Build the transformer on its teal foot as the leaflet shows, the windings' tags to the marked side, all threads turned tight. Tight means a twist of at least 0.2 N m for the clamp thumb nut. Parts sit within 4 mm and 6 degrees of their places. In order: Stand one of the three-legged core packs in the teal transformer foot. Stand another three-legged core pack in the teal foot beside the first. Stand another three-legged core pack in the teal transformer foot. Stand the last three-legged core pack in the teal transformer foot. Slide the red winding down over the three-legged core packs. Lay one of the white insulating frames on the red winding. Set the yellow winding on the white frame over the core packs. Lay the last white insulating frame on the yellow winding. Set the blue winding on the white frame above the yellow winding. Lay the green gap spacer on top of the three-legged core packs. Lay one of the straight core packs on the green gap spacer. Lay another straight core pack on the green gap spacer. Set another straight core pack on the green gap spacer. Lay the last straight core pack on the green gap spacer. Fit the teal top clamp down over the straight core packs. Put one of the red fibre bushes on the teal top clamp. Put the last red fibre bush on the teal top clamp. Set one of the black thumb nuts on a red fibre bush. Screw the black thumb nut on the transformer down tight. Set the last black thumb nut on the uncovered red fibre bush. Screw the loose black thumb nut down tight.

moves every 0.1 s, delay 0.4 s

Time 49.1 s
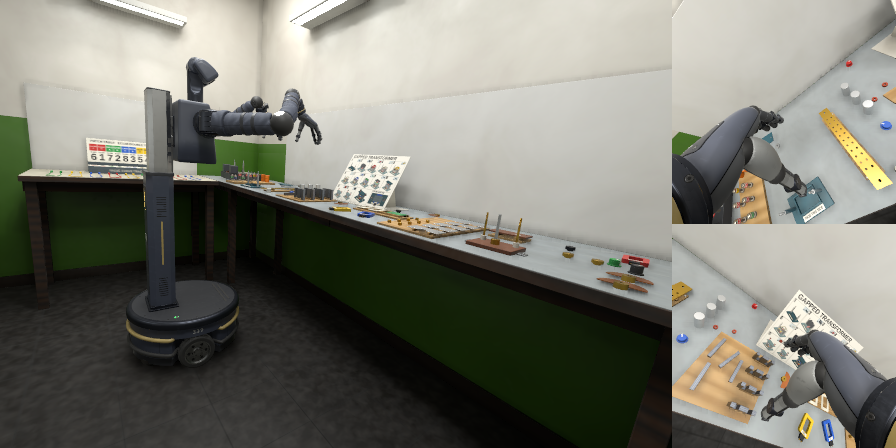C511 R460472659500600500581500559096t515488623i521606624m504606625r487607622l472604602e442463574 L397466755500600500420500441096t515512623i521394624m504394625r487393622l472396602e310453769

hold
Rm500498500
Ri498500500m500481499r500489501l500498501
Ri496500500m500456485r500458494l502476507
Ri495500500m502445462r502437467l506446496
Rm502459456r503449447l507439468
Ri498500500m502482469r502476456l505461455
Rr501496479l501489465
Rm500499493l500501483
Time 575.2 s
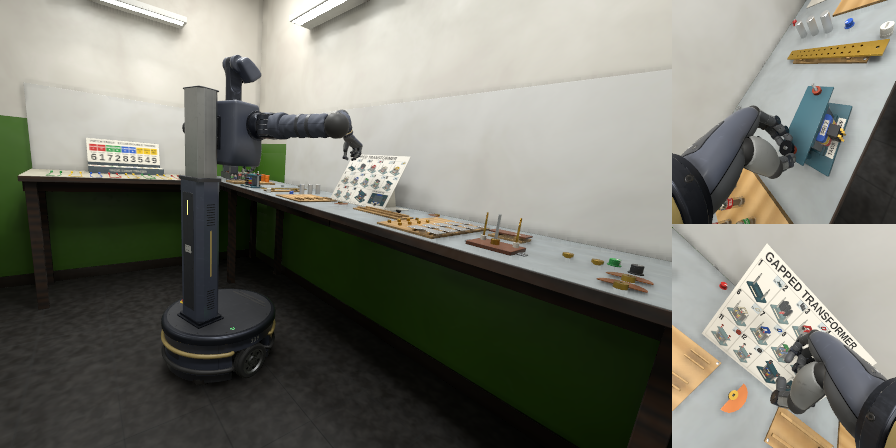C511 R517494646500600500568500573014t518526606i517567608m507543574r490540566l478539559e497463549 L351521786500600500400500508018t515470624i524438625m506437625r490458556l478459551e288465725

L501500499500509501500t500501500i500499500m500498500r500501500
Lt500501500i500497500m500496500
Lt499502500i500496500
Lt499501499
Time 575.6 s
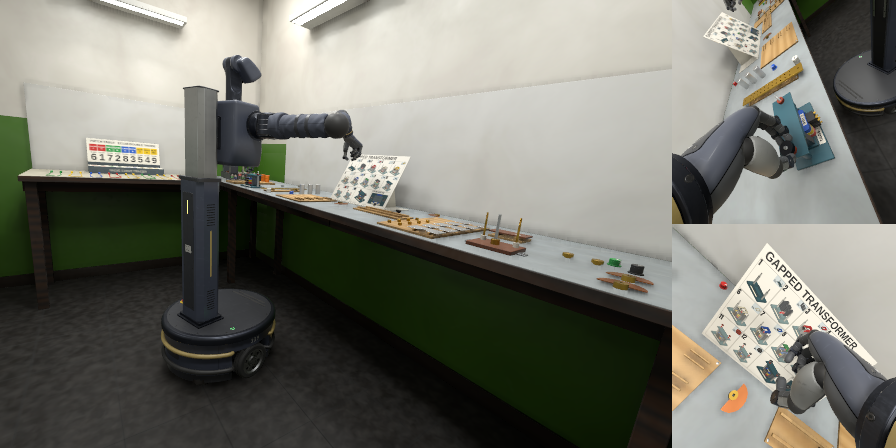C511 R517494647500600500568500573014t518526606i517567608m507543574r490540566l478539559e497463549 L352521786502600499424502565019t516471625i524438625m506437625r490458556l478458551e305466734

Li500499500m500499500
L500500500500489500500
L500500500500467500500e464496485
L499500500500450500500
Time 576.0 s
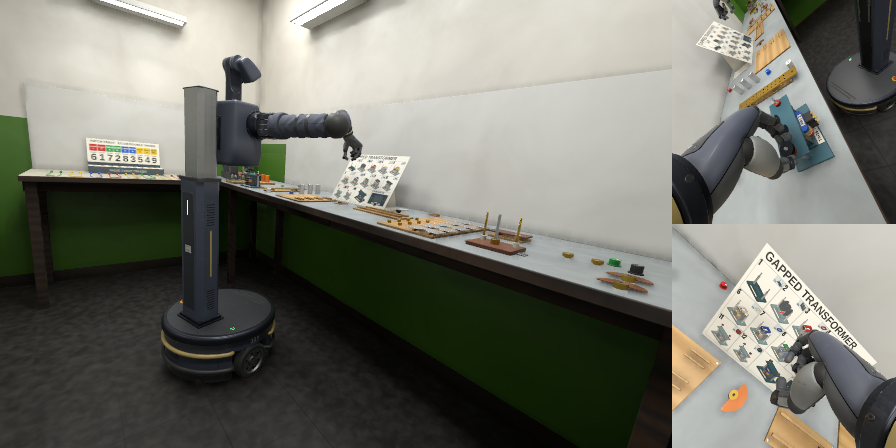C511 R517494646500600500568500573014t518526606i517567608m507543574r490540566l478539559e497463549 L352521786501600499425501566025t516474625i524434625m506433625r490458556l478458551e306466735

L498499499500444500500
L499499499500446499500m500499500r500500502l500501501
L500499500501452499500i500499500l500501504
L500500500501456500500t500500501r500501505l500501503
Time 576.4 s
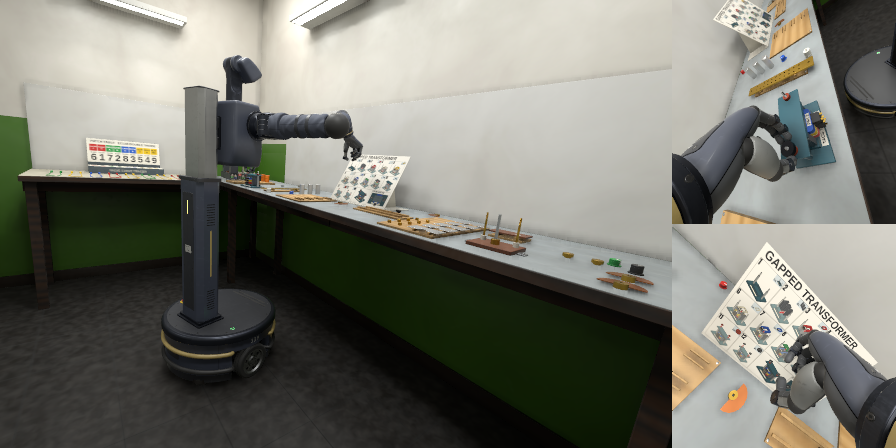C511 R517494646500600500568500573014t518526606i517567608m507543574r490540566l478539559e497463549 L352521786500600499405500530026t515474624i524434625m506433625r490458556l478458551e294465729

L500500500500459500500i500498501l501501506
L501500500500461499500
L501499500500463499500i500499500r500502503l501501504
L500499500500462500500r500501503
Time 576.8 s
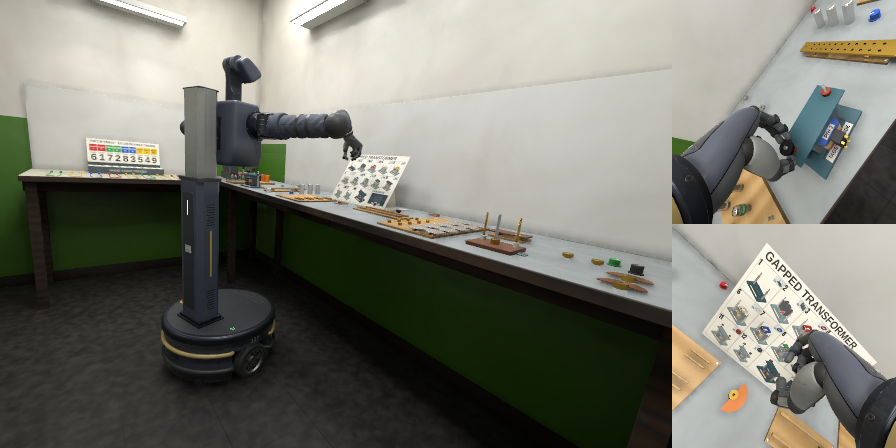C511 R517494646500600500568500573014t518526606i517567608m507543574r490540566l478539559e497463549 L352521786500600500409500459026t515474624i524433625m506432625r490459559l478460554e279464718

L500500501500460500500r500500502
L500500501501459500500r500500502
Re500501500 L500500501501455500500r500500502e517494516
L500500501500450500500r500499502
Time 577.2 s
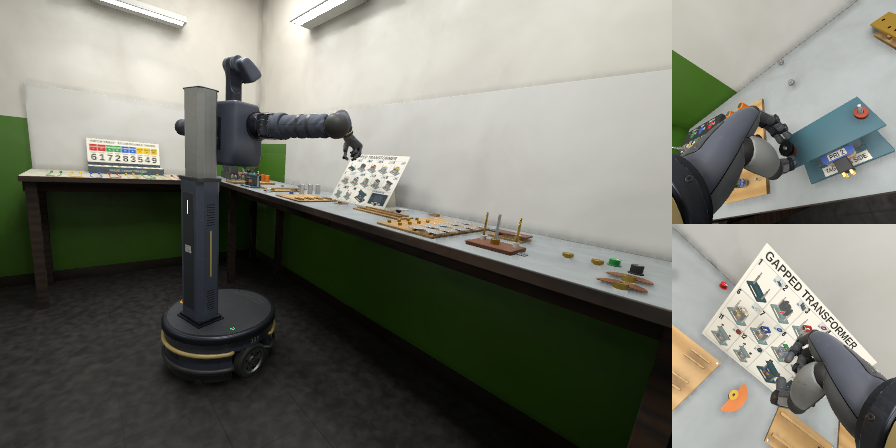C511 R517494646500600500568500573014t518526606i517567608m507543574r490540566l478539559e497463549 L352521786500600500444500417027t515474625i524432625m506432625r490461563l479461559e276464715

L500498501500446501500
L500500500499444501500t500496500i500502500m500503500
L500501500500443501500t500494500i500505500m500505500e546494528
L499501500500445501500t500494500m500505500
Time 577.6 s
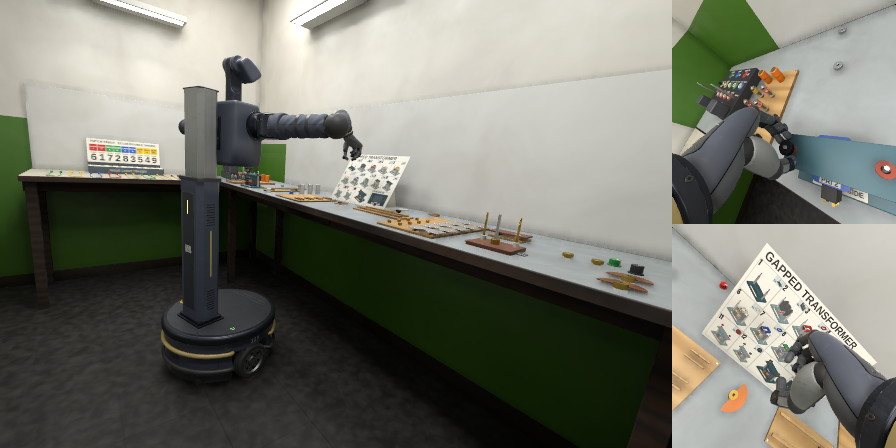C511 R517494646500600500568500573014t518526606i517567608m507543574r490540566l478539559e497463549 L352521786501600501507501400027t515474625i524432625m506432625r490461566l479461559e283463721

L499499500500462501500t500500499i500505500m500505500
L500500500499486501500t501495499i499500500m500501500
L499500500499515500500t501490497i499502499m500504498r500500498l500500499
L499500500499539500500t502484496i499504498m500506497r500500497l500500497
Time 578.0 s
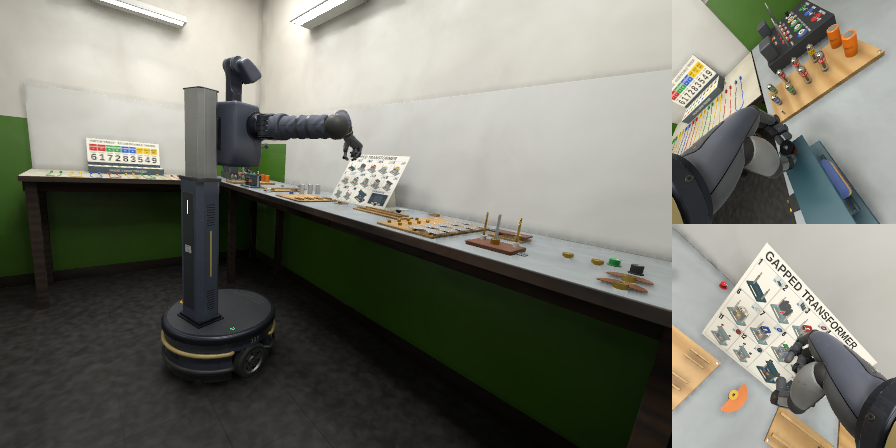C511 R517494646500600500568500573014t518526606i517567608m507543574r490540566l478539559e498464549 L352521786499600502577501437021t514472625i524436625m506436626r490460566l479461559e301461732

L499500499499552500500t501484495i500506498m500507496
L499500500500556500500r500500497e455503472
L499500500500556499500m499507497r500500497l501499498
L500499500500555499500t499486496l501499498
